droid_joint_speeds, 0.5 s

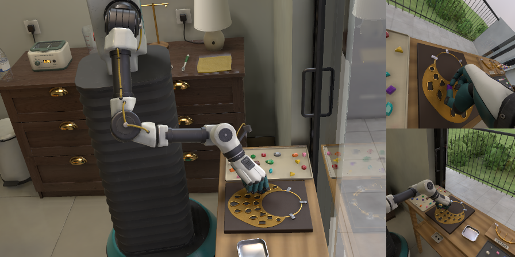R joints -14 39 94 5 -58 62, 362 -514 35, 0 0 -100, 68 -74 0, 3, tips 18 34 106, 18 59 108, 7 45 64, -10 42 57, -22 41 52. Torso joints 444. Base. Camera 147 -1714 1086, 3 84 -54, 99 -10 -10

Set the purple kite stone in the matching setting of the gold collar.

[-0.04, 0.03, -0.09, -0.08, -0.19, 0.48, 0.99, 0.000, 0.000, 0.000, 0.000, 0.000, 0.000, 0.000, 0.000, 0.000, 0.000, 0.000, 0.000, 0.000, 0.000, 0.000, 0.000, 0.000, 0.000, 0.000]
